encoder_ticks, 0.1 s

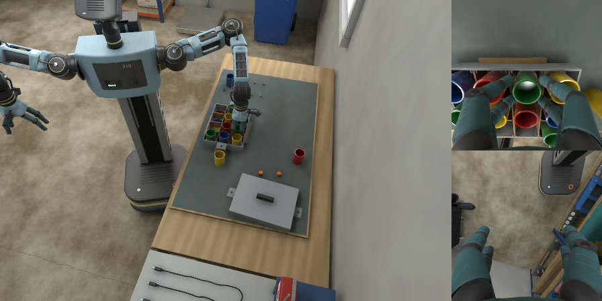R joints 48 111 -28 132 -65 97 120, 296 -370 232, 0 0 -100, 0 100 0, 112, tips 19 -66 131, 19 66 131, -19 66 131, -19 -66 131. L joints 61 115 -75 121 -86 74 -14, 290 487 77, 0 0 -100, 93 -37 0, 37, tips 19 26 131, 19 -27 131, -19 -26 131, -19 26 131. Torso joints 691. Base. Camera 1207 276 1135, -60 10 -80, 15 99 1
2598,3315,1729,3546,1314,3147,3408,112,19,-66,131,19,66,131,-19,66,131,-19,-66,131,2740,3354,1197,3425,1073,2890,1883,37,19,26,131,19,-27,131,-19,-26,131,-19,26,131,691,0,0,2048

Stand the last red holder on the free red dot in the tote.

2598,3315,1730,3545,1314,3148,3408,112,19,-66,131,19,66,131,-19,66,131,-19,-66,131,2760,3363,1220,3422,1093,2929,1871,38,19,26,131,19,-28,131,-19,-26,131,-19,26,131,690,0,0,2048
